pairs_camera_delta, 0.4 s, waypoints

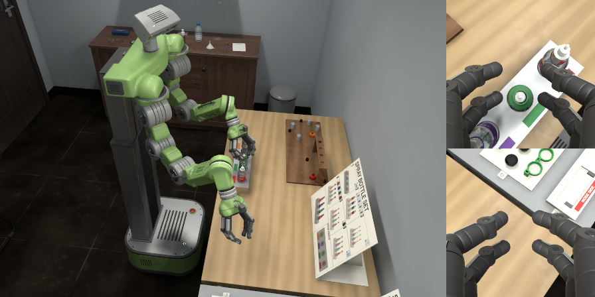R 62 307 1269, 28 95 16, -85 32 -42, 25, tips 18 -20 147, 18 20 147, -18 21 147, -18 -21 146. L 104 31 1700, 35 93 11, -82 36 -45, 39, tips 18 28 146, 18 -27 146, -18 -28 146, -18 28 146. Base. Camera 1254, 2 -76 -65

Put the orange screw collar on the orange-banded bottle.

R: position x=+0 y=+0 z=+0 grip=+1 thumb thumb_x=+0 thumb_y=+0 thumb_z=+0 index index_x=+0 index_y=+0 index_z=+0 middle middle_x=+0 middle_y=+0 middle_z=+0 ring ring_x=+0 ring_y=+0 ring_z=+0 | L: position x=+0 y=-7 z=-6 grip=+2 thumb thumb_x=+0 thumb_y=+1 thumb_z=+0 index index_x=+0 index_y=-1 index_z=+0 middle middle_x=+0 middle_y=-1 middle_z=+1 ring ring_x=+0 ring_y=+1 ring_z=+0 | base forward=+0 left=+0 turn_left=+0.0
